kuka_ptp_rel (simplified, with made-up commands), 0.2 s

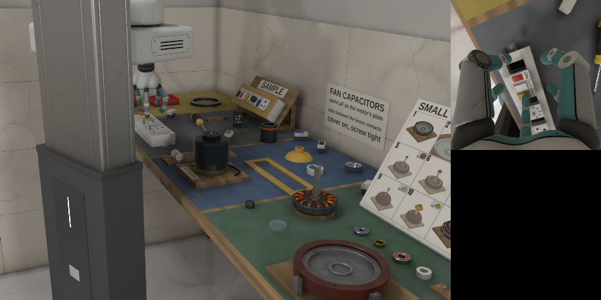R joints -49 53 112 1 1 142, 396 386 83, 16 18 -97, -7 -98 -19, 86, tips 0 -52 147, 50 -16 147, 30 42 147, -29 40 148, -50 -16 147. Torso joints 860. Base. Camera -742 -1060 544, 69 64 -32, 68 -73 2

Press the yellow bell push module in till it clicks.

PTP_REL {A1 0.45, A2 -4.61, A3 5.32, A4 -0.66, A5 -4.98, A6 -0.27}
GRIP(102.4)
SET_base({forward 0.2, left 0.3, turn_left 0.01})
